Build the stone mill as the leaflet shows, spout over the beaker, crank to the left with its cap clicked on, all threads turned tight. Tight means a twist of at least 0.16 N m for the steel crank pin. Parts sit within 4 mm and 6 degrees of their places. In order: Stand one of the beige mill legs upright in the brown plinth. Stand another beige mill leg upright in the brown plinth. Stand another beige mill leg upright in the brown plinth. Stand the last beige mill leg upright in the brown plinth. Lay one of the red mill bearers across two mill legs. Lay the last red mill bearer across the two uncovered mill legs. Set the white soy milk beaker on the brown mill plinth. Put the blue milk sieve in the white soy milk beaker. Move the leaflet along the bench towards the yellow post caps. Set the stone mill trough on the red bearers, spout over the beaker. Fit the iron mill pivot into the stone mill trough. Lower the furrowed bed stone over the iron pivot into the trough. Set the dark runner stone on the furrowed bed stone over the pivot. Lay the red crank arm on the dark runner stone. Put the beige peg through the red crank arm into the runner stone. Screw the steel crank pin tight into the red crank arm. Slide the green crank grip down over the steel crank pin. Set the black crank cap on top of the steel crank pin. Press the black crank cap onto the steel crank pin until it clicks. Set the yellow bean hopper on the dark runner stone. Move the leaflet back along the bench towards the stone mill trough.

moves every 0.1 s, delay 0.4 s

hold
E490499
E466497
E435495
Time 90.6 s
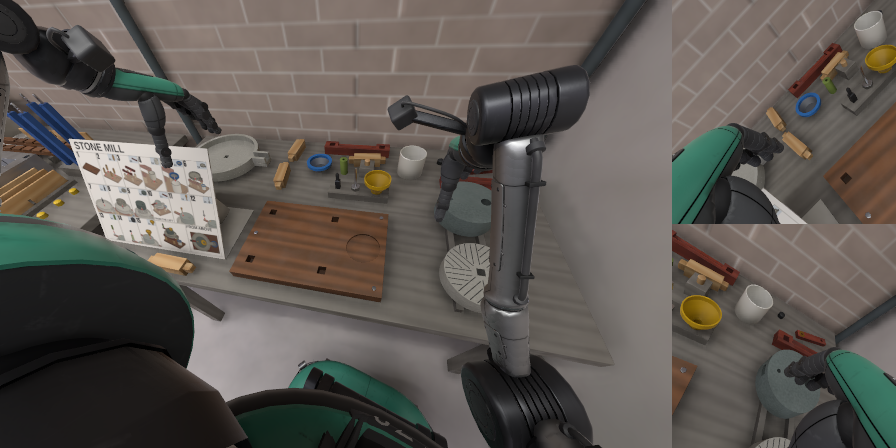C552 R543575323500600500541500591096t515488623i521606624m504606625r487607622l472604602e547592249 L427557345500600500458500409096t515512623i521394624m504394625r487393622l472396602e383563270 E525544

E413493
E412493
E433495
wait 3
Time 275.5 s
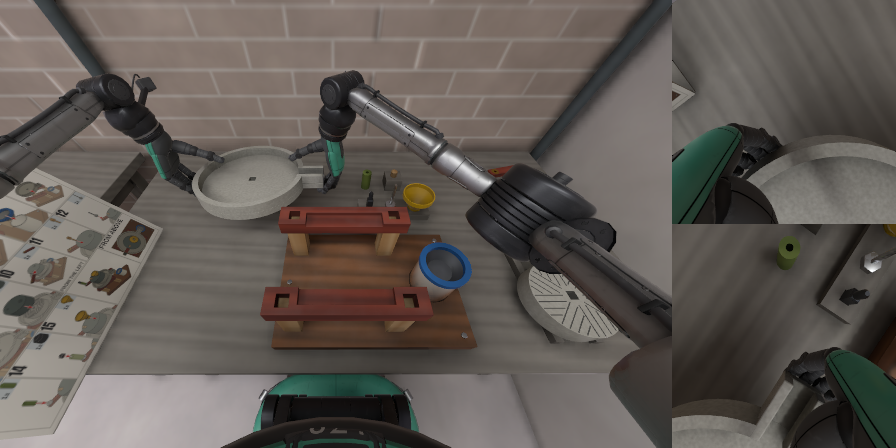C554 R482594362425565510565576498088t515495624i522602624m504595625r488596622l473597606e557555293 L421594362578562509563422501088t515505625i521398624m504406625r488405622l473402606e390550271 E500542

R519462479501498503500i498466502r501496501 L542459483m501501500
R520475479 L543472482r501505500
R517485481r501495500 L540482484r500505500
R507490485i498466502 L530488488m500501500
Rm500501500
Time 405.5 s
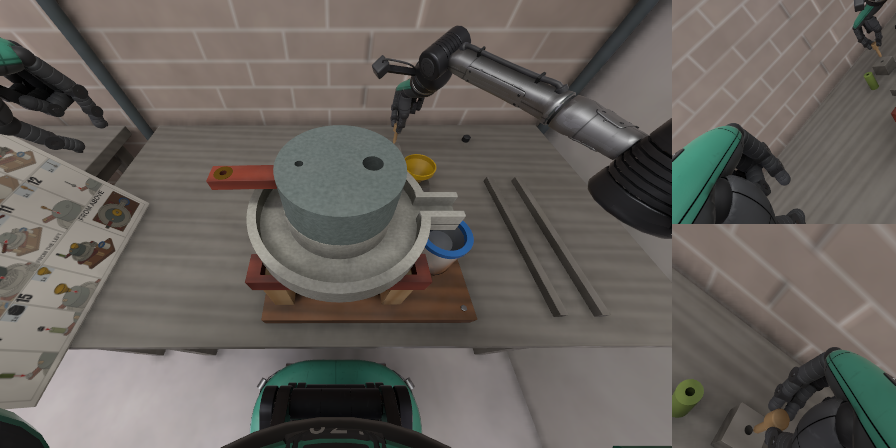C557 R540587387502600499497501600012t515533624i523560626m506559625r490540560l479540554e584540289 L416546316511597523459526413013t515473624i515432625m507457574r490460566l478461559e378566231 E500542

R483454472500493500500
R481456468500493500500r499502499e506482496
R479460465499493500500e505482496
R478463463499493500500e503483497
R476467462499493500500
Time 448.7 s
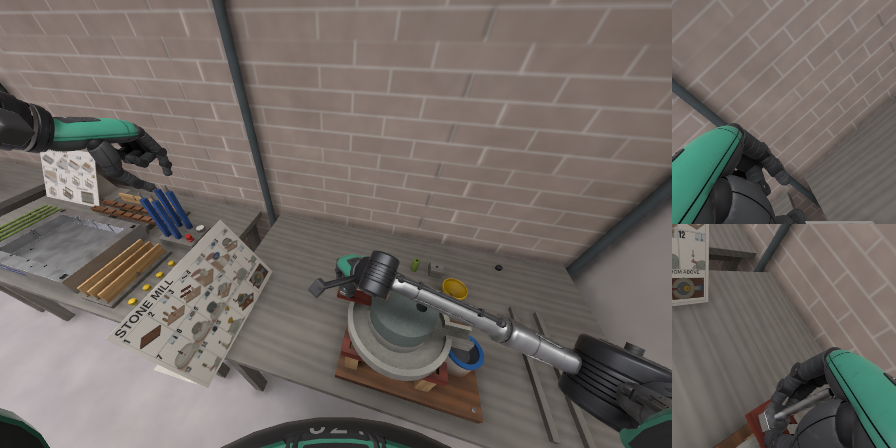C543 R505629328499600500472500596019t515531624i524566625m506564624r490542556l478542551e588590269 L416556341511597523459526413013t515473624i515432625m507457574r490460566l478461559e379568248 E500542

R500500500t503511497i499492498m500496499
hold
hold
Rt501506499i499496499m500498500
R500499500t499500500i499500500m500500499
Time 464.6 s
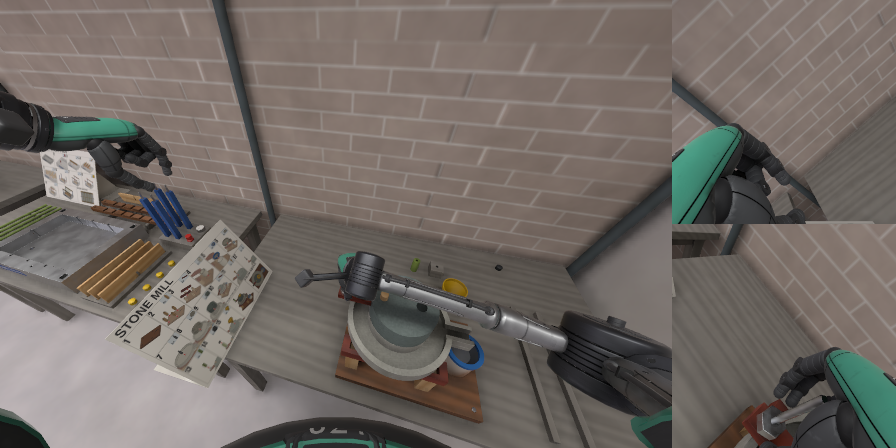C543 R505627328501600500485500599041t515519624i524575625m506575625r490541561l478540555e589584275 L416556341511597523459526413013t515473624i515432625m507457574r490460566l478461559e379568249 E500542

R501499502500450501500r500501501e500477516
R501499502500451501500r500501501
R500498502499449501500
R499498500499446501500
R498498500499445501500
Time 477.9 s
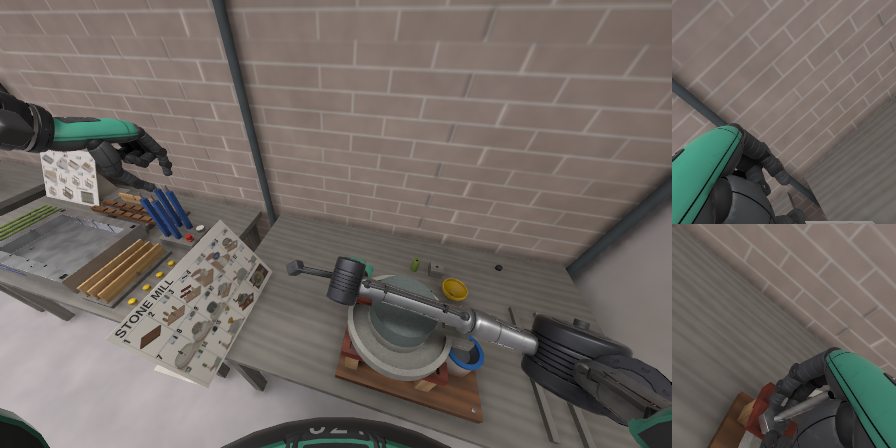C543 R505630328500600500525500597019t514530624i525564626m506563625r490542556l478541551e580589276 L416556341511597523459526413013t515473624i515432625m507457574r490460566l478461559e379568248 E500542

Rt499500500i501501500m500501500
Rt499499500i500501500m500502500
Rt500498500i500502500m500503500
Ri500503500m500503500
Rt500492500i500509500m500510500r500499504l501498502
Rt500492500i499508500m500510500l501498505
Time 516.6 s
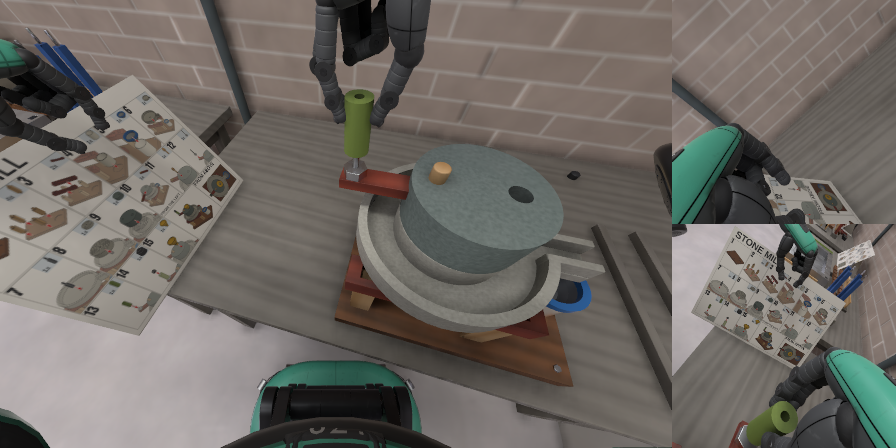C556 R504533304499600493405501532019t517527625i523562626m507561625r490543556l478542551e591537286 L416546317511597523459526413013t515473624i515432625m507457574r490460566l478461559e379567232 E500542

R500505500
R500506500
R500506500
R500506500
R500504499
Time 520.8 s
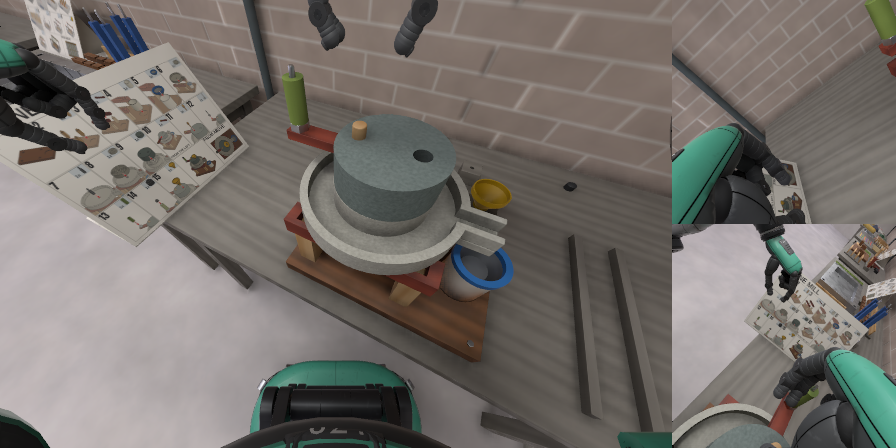C556 R505518305499600493405501532043t515518624i524575625m507575625r490540566l478539560e585528289 L416546317511597523459526413013t515473624i515432625m507457574r490460566l478461559e377567235 E500542

hold
hold
hold
hold
R519496505500506500500
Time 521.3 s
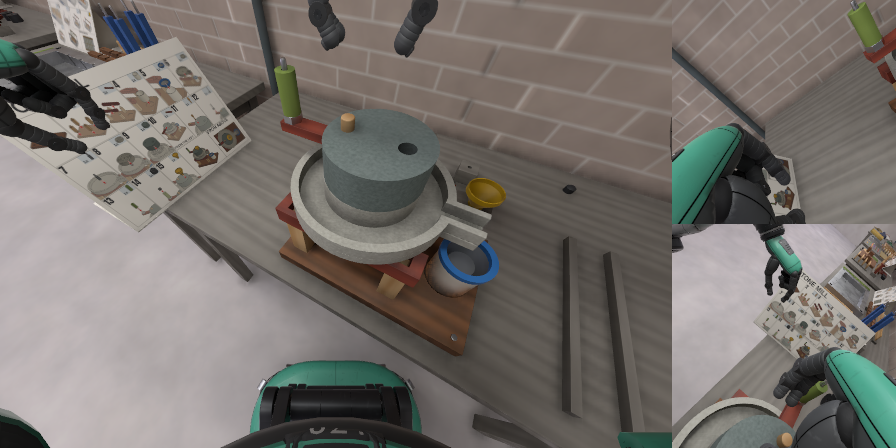C556 R505518305499600493405501532043t515518624i524575625m507575625r490540566l478539560e586528289 L416546317511597523459526413013t515473624i515432625m507457574r490460566l478461559e379567233 E500542

R537493513500512500500t500506499i500497499m500497499l501500499
R551492518500517499500t500502500i500498500m500498500
R555493518500518499500t500506499i500497499m500497499
R556495518500519499500t500499500i500500501m500500501
R556498519500519499500e533496472
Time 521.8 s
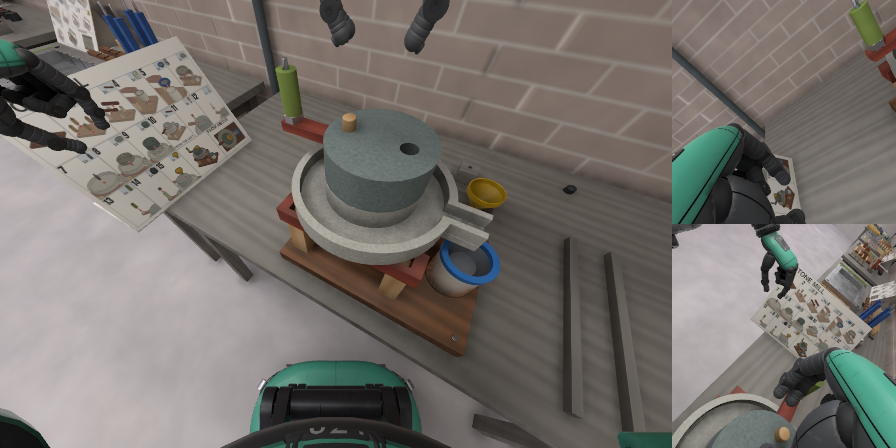C556 R509517306499600493407502537042t515518624i524575625m507575625r490540566l478539560e588528288 L416546317512597523459526413013t515473624i515432625m507457574r490460566l478461559e379567232 E500542

R556500519500519499500l500500501e533493468
R557502519501518499500e528496470
R556504518501518498500e522501474
R556507518500519498500e519503476
R555508519500519499500
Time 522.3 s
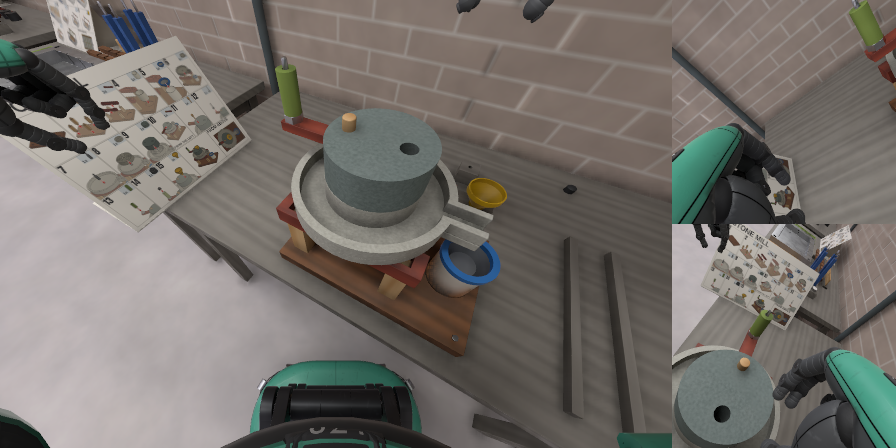C556 R533515315498600493422502562037t515521624i524573626m507573626r490540566l479539559e603528277 L416546317512597523459526413013t515473624i515432625m507457574r490460566l478461559e379567232 E500542

R555510518500519499500
R555512518500519499500
R555513517500519498500
R554516517500519498500
R553518517501519498500
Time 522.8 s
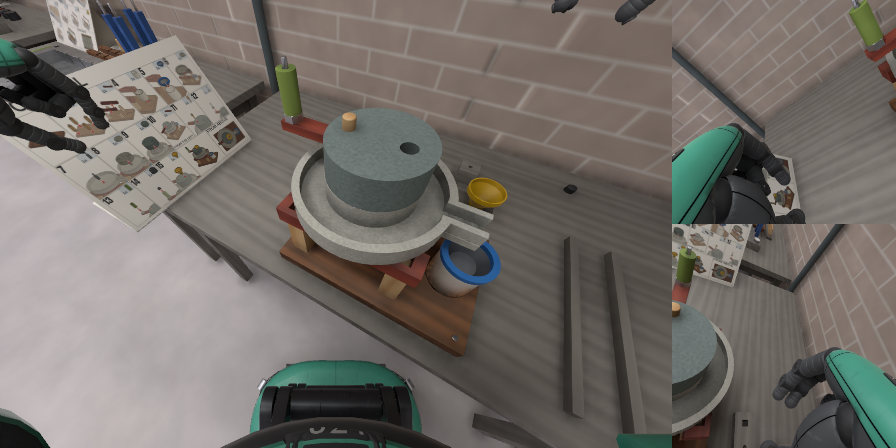C556 R565518325497600494448503586038t515520624i524573626m507574626r490540566l479539560e615528263 L416546316512597523459526413013t515473624i515432625m507457574r490460566l478461559e379567232 E500542

R552521518501519499500
R552522517500518499500
R551525517500518499500
R549527517500519498500
R548530516501519498500
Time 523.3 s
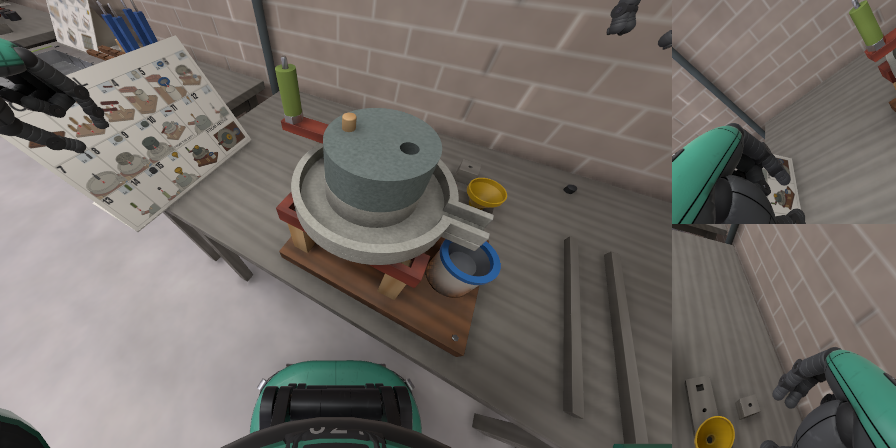C556 R589524333497600495476504597038t515520624i524573626m507574626r490540566l479539560e620530253 L416546316511597523459526413013t515473624i515432625m507457574r490460566l478461559e379567232 E500542

R547531516501519499500
R545534515501519499500
R543537515500519499500
R541540514500519498500
R539542514500519499500
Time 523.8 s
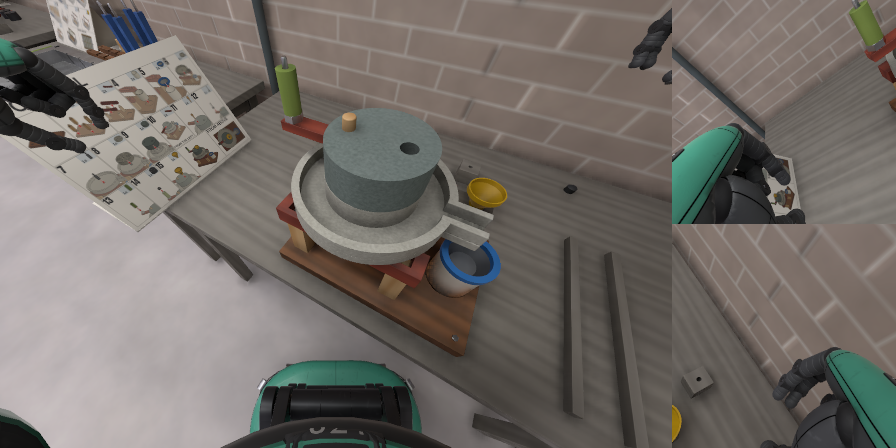C556 R617539342498600496511504599038t515520624i524573626m507574626r490540566l479539560e622533248 L416546316512597523459526413013t515473624i515432625m507457574r490460566l478461559e379567232 E500542

R537544513501519499500
R534546513501519499500
R531548512501519498500e496508509
R529550511500519498500
R526552510501519499500
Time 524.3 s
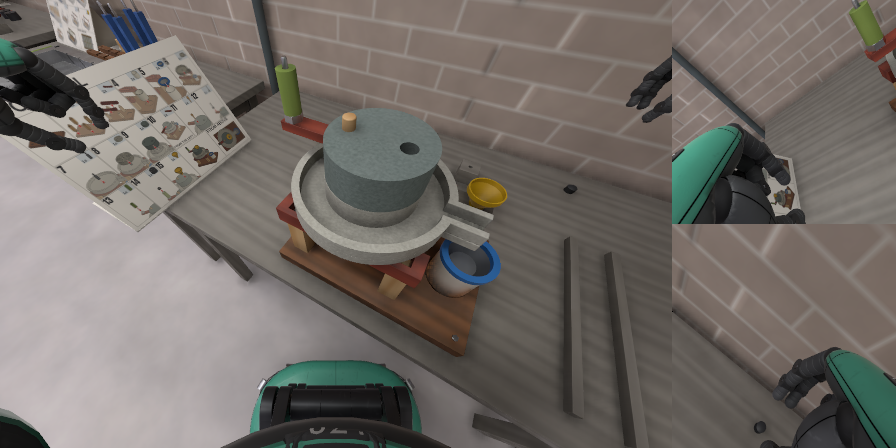C556 R639558349498600497543504590038t515520624i524573626m507574626r490540566l479539560e622536248 L416546316511597523459526413013t515473624i515432625m507457574r490460566l478461559e379567232 E500542

R523554510501519499500
R520553509501518499500
R516550508500517499500
R512543506500515499500
R508535505500512499500
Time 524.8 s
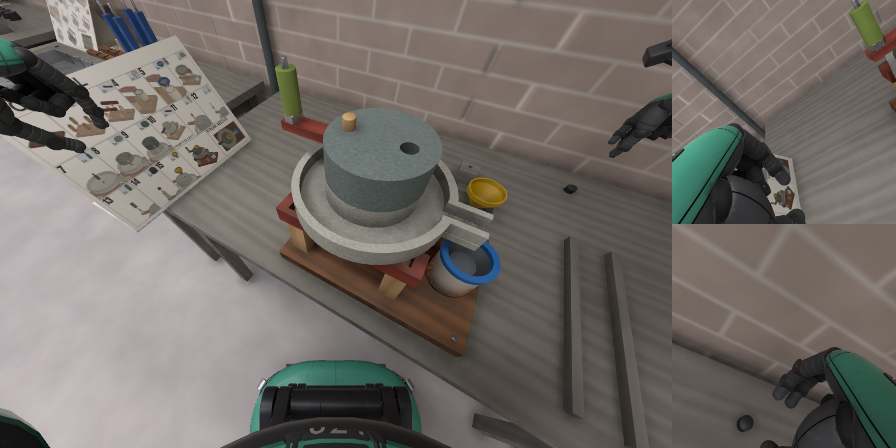C556 R653580354499600498568502574038t515520624i524573626m507574626r490540566l479539560e620541254 L416546316511597523459526413013t515473624i515432625m507457574r490460566l478461559e379567232 E500542

R504520503
hold
hold
hold
hold
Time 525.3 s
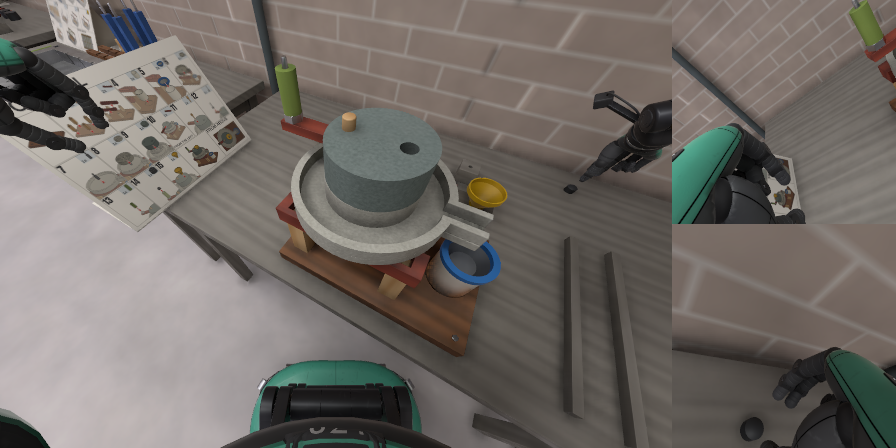C556 R662604357500600498586501551038t515520624i524573626m507574626r490540566l479539560e612549264 L416546316511597523459526413013t515473624i515432625m507457574r490460566l478461559e379567232 E500542

hold
R499500500
R499500500
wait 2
R500513500
R500525499
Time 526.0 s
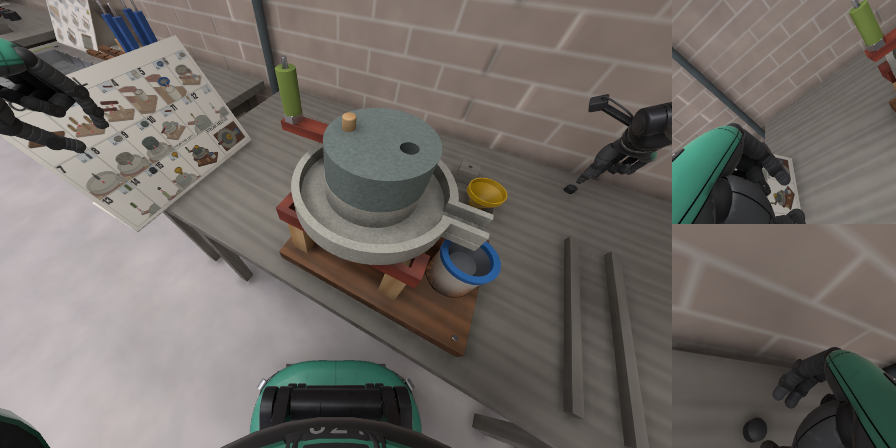C556 R662605357501600498586500551038t515520624i524573626m507574626r490540566l479539560e611549265 L416546316511597523459526413013t515473624i515432625m507457574r490460566l478461559e379567232 E500542

R499530499
R500523500
R500513500
hold
hold
hold
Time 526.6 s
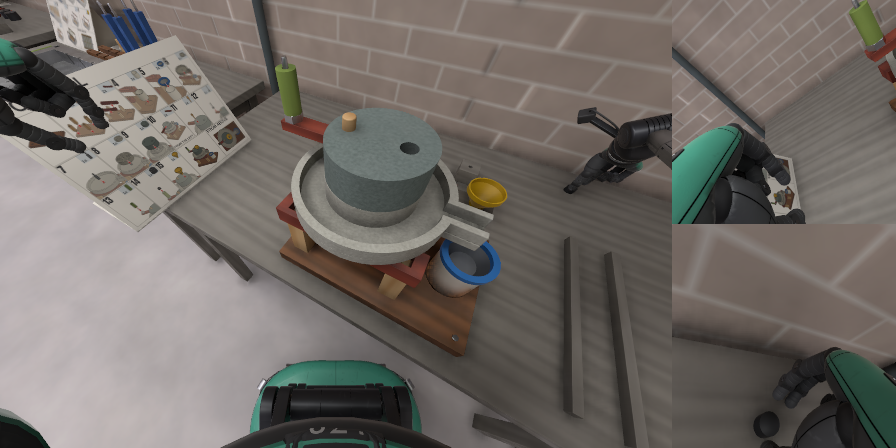C556 R662612357501600498586501551038t515520624i524573626m507574626r490540566l479539560e610552266 L416546316511597523459526413013t515473624i515432625m507457574r490460566l478461559e379567232 E500542

hold
hold
R501499499
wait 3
Rt500502501i500495500m500496500
Rt500504501i500493500m500494500
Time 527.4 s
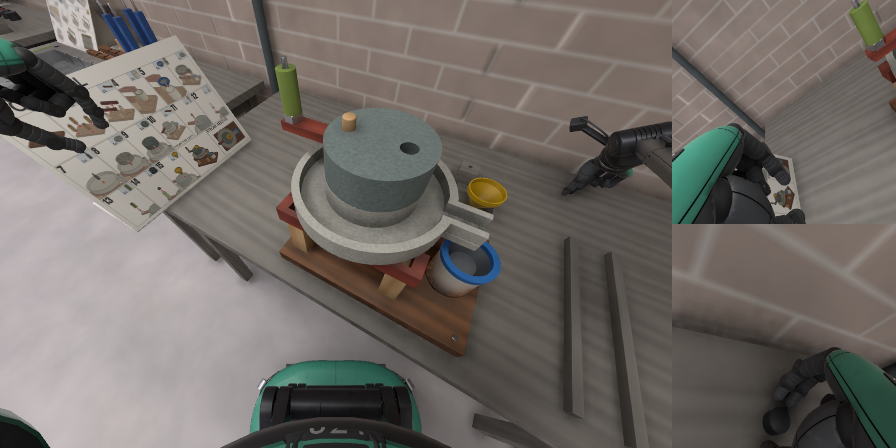C556 R662616357501600498586500551038t515520624i524573626m507574626r490540566l479539560e609553267 L416546316511597523459526413013t515473624i515432625m507457574r490460566l478461559e379567232 E500542

Rm500494499
Rt500506500i500493500m500494500
Rt500506500i500493500m500494500
Rt500506500i500493500m500495500
Rt500506500i500493500m500494500
Rt500500499i500498499m500494499
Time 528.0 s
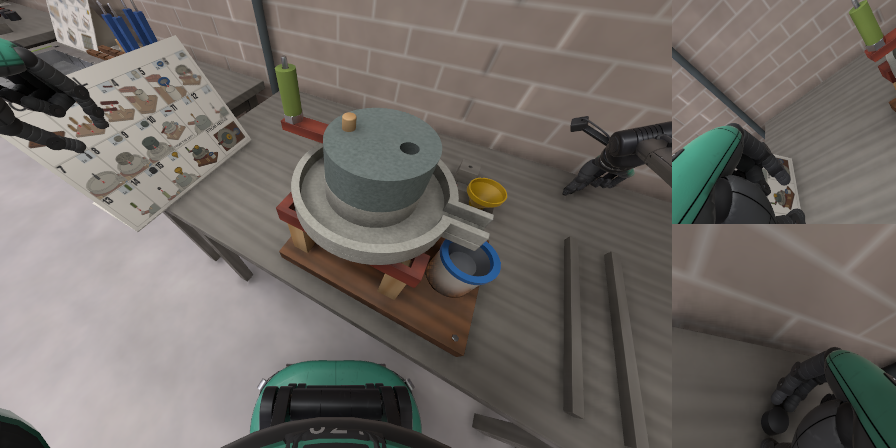C556 R662616357501600498586500551030t515523625i524567626m507568626r490540566l479539560e609553267 L416546316511597523459526413013t515473624i515432625m507457574r490460566l478461559e379567232 E500542

Rt500500499m500494500
Rt501511498i499493498m500497499l500500499
Rt502524494i498488497m499495497r500501498l500500497
Rt503528491i497486496m499492495r500500497
R500498500l501500497
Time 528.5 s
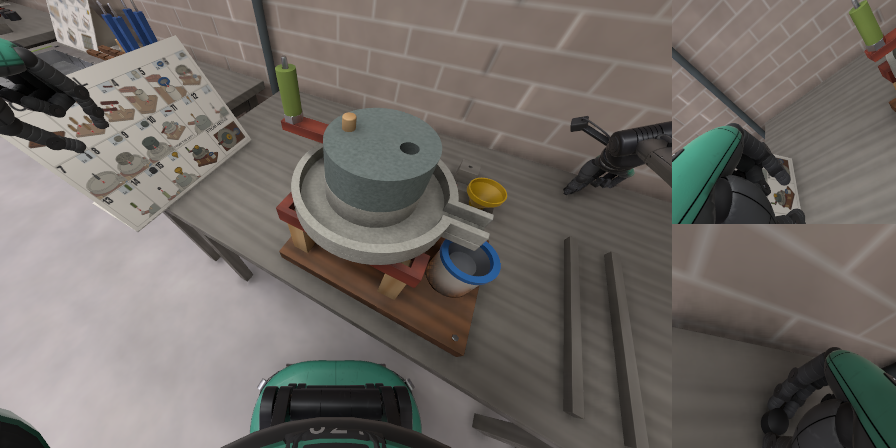C556 R662616357501600498586500551019t515527625i524561627m507561626r490540566l479539560e609553267 L416546316511597523459526413013t515473624i515432625m507457574r490460566l478461559e379567232 E500542

R498490500i497484494m500490495r500500497l501501497
R496478499500498499500t503523492r500500497
R490463498500493499500l500500498
R485454497500488500500r500500497l500500498e520483478
R479448497500485501500t505527490i495483494m499488495l500500498e519480478
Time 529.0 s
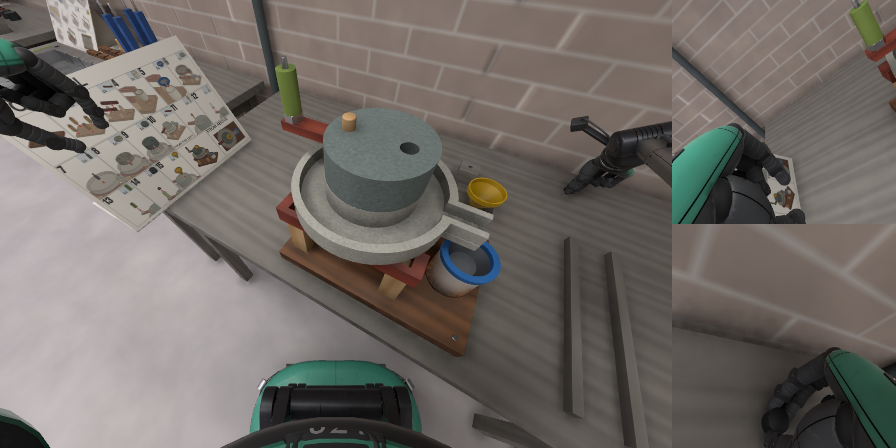C556 R662616357501600498586501551015t514530624i524560627m506560625r490540563l479539557e609553267 L416546316511597523459526413013t515473624i515432625m507457574r490460566l478461559e379567232 E500542

R476447497500485501500t506530489i495482493m499487494r500501497l500501498
R473447497500484501500t506533487i495480492m499485493l500501498
R470448496499484501500
R467450496499484501500r499501499l500501499
R464451496500484501500t507533486l500501499
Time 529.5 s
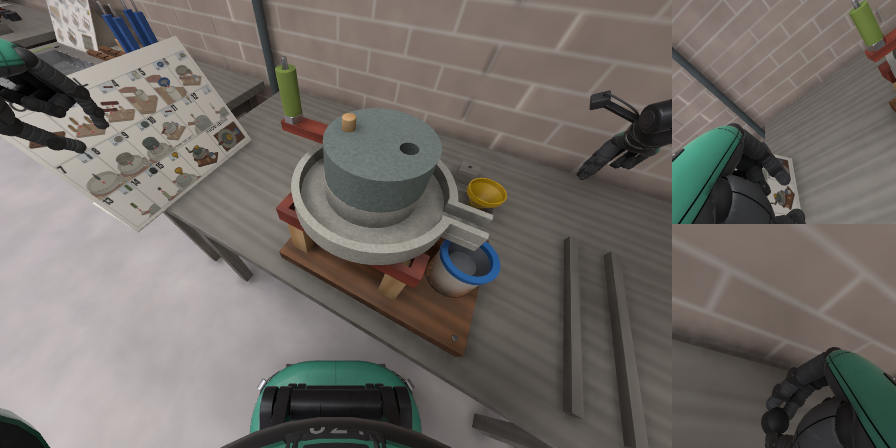C556 R657601356502600498580500560015t513530624i526559626m507560625r490540560l479540554e616547258 L416546316511597523459526413013t515473624i515432625m507457574r490460566l478461559e379567232 E500542

R462454496500484501500
R460456495499483501500t509533486r500501499
R457458495499483500500
R455460495500484500500
R453463495500484501500e499491504
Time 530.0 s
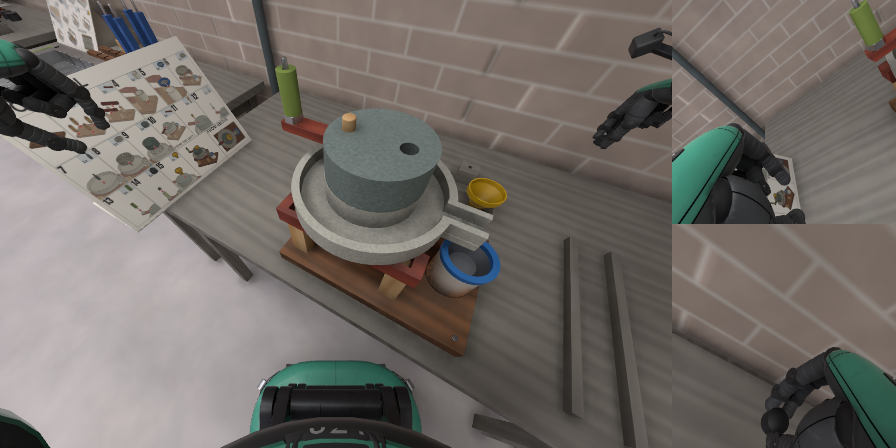C556 R641574354501600498559501581014t512530625i527558626m508560625r490541557l478541551e621540251 L416546317511597523459526413013t515473624i515432625m507457574r490460566l478461559e379567232 E500542

R452466494499484501500e497492508
R451468493499484501500
R449470494499484501500t509533486i493480491r500501500
R448472494500484500500
R447474494500484500500t509530488i494482492m498486493
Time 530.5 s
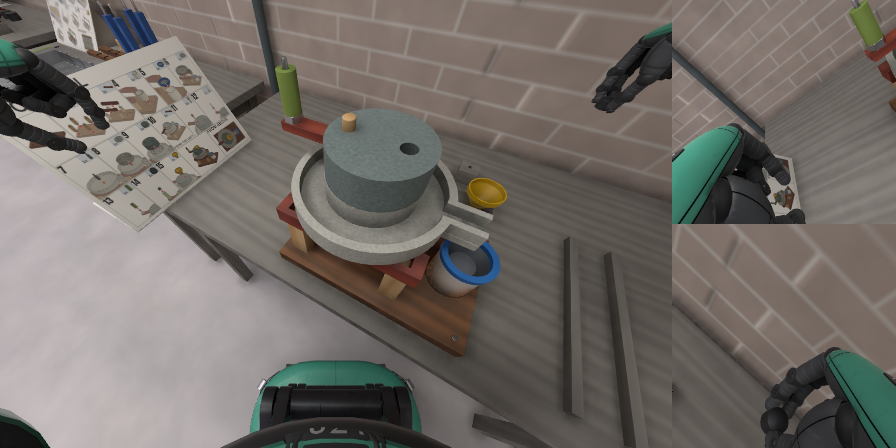C556 R620553352502600498534501594014t514530625i527558626m508560625r490542556l478542551e621537251 L416546317511597523459526413013t515473624i515432625m507457574r490460566l478461559e379567232 E500542

R447476493500484500500m498487494
R446478493499484501500t504533487i496479492
R445481493499485501500t501533486e487493520
R444482493499485501500t500534486m499490495
R443484493500484500500t499534486i498478491
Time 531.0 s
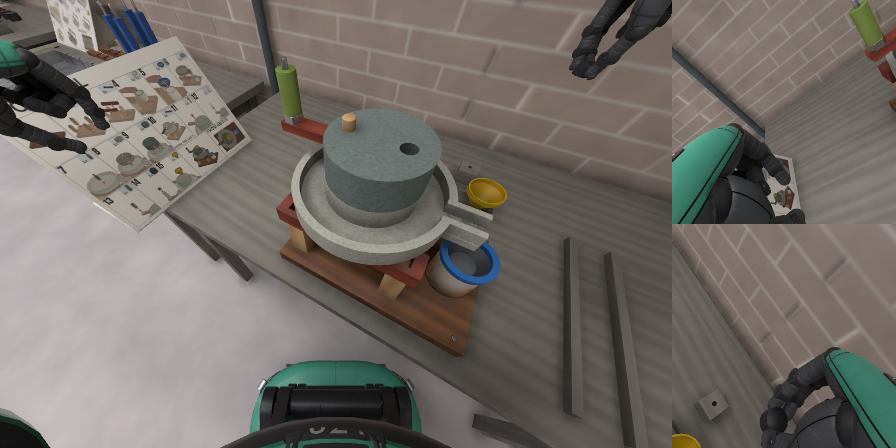C556 R594538349503600498507501600015t518529625i524560627m507558625r490543556l478542551e618535258 L416546317511597523459526413013t515473624i515432625m507457574r490460566l478461559e379567232 E500542

R443486493500484500500
R443488493500484500500t497533486
R443489492499484501500
R442490492499484501500
R442492493500485501500
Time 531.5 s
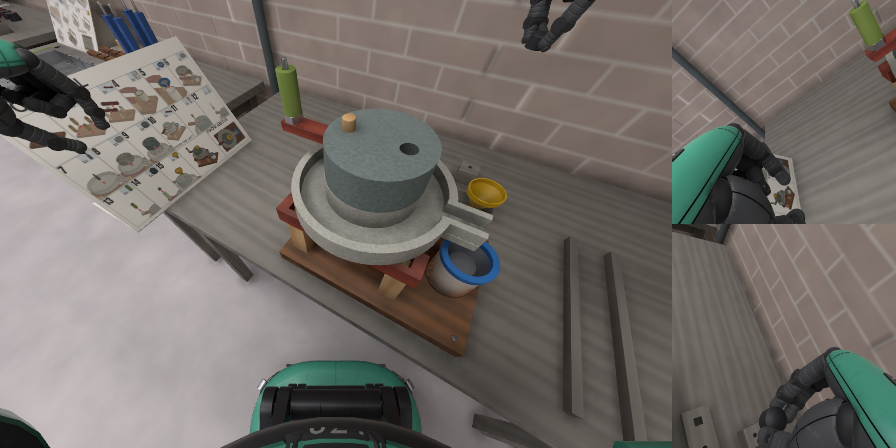C556 R566529345503600498480502598014t521530625i522561627m506557624r490543556l478542551e610532270 L416546317511597523459526413013t515473624i515432625m507457574r490460566l478461559e379567232 E500542

R442494493500485500500m499487493e472492520
R442496493500484500500t504529489i497481492m499488494r500500499
R442496492500484500500t504523492i497484494m500490495
R442499493500484501500
R442500493500485501500
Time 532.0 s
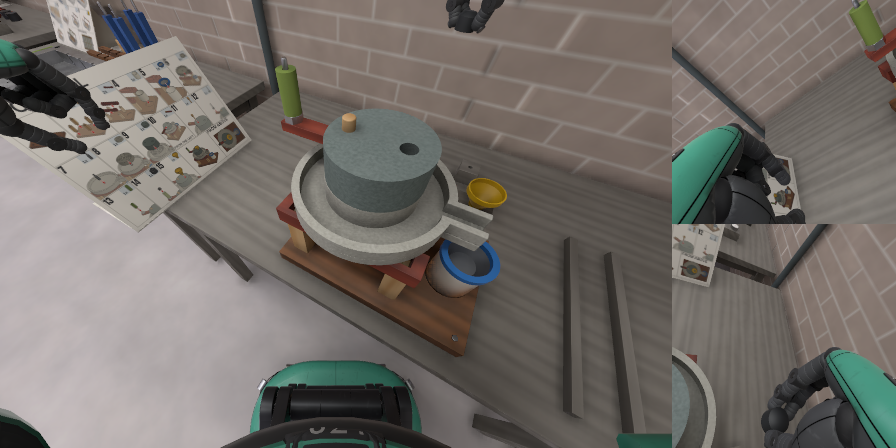C556 R540524342503600498456503590014t514530625i524560627m506559625r490543556l478542551e598529282 L416546317511597523459526413013t515473624i515432625m507457574r490460566l478461559e379567232 E500542

R442502493500485501500t505526491i496483494
R444504492500485500500t505529489i496482493m500489495
R448506493500486500500t505532487i496480492m499488494
R457506494500488501500t504524492i496484494m500491497e473497506
R466506496500491501500t505526491i496483493m499491496
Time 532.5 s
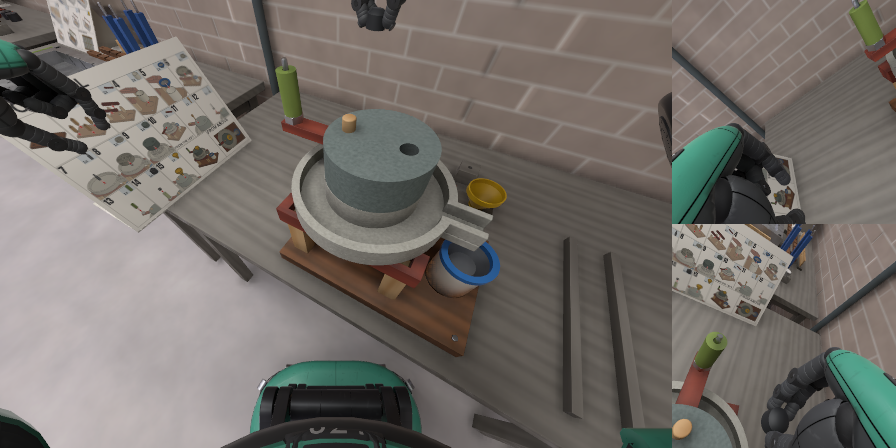C556 R511522339503600498433503574014t513530625i525559626m506559625r490543556l478542551e581526291 L416546317511597523459526413013t515473624i515432625m507457574r490460566l478461559e379567232 E500542

R481503497500495501500t506529489i495482493m500489495
Rt506524492i496484494m500491496
Rm500491496
hold
hold
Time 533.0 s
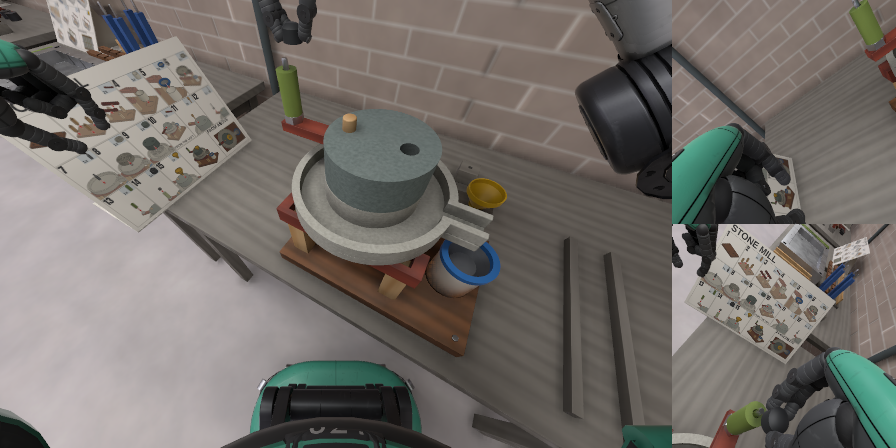C556 R484525335504600499417504555014t513530625i525559626m506559625r490543556l478542551e565524295 L416546317511597523459526413013t515473624i515432625m507457574r490460566l478461559e379567232 E500542

R500501500501500499500
R500503500
R499505501502499498500
R499506501502500498500
R499506500502500498500
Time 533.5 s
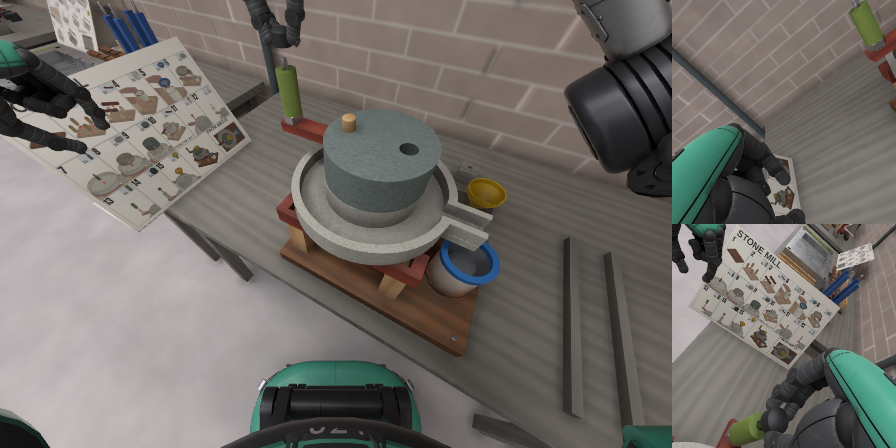C556 R482525335503600499416503554014t514530625i526559626m506559625r490543556l478542551e564525295 L416546317511597523459526413013t515473624i515432625m507457574r490460566l478461559e379567232 E500542

R500506500
R500506500501500499500
R500506500t506525491i495483493m499492496
R500506499
R500505499
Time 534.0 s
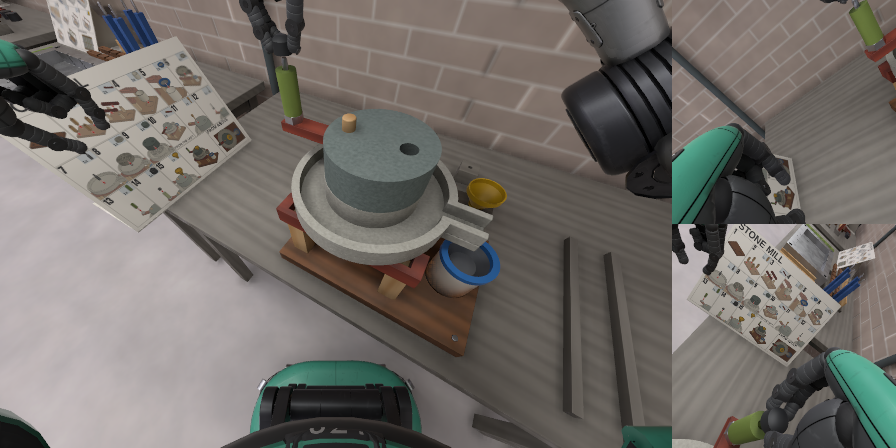C556 R482528335506600502416504554014t514530625i526559626m506559625r490543556l478542551e564525295 L416546317511597523459526413013t515473624i515432625m507457574r490460566l478461559e379567232 E500542

R501503500
R501502500
R500500500t505529489i496481492m500491496
Rt505530488i496480491
hold
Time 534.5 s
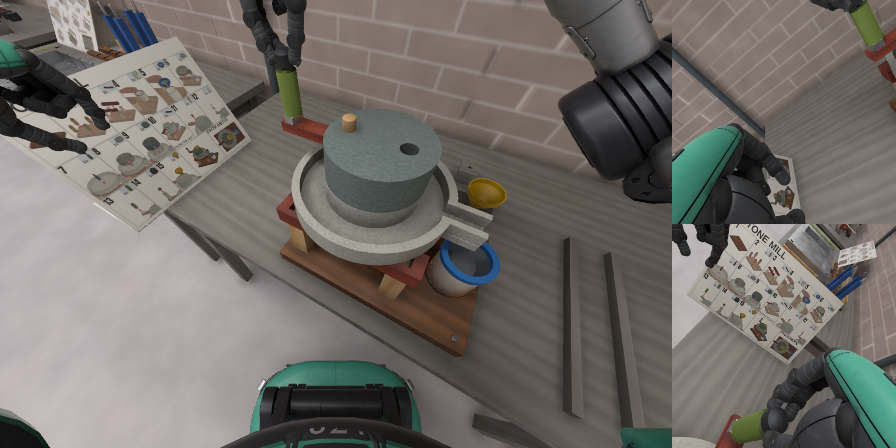C556 R482531335507600502416505554014t515530625i525559626m505558624r490543556l478542551e565527296 L416546317511597523459526413013t515473624i515432625m507457574r490460566l478461559e379567232 E500542

Rt505530488
Ri494480492
hold
hold
R500502500i491480491m500490496
